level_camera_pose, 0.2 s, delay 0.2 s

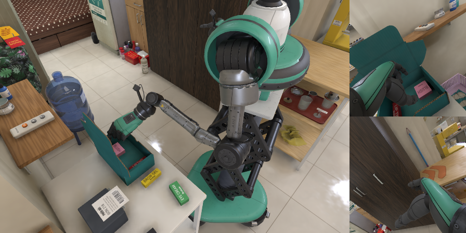R 196 533 1274, -42 27 87, 88 -9 46, 96, tips 15 -12 123, 21 106 124, 4 106 125, -13 107 122, -28 104 102. L -236 696 583, -34 94 1, 77 27 58, 44, tips 15 -7 124, 15 -87 126, 7 -44 71, -10 -41 61, -22 -40 55. Base. Camera 811, -1 71 70, 100 2 0
R549633568458527587588491546096t500500500i500500500m500500500r500500500l500500500 L441674396466594501577527558044t500500500i500500500m500500500r500500500l500500500 B500500500

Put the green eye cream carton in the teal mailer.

L453664390464591478578542546044t500499500i500501500m500501503r500501505l501500505
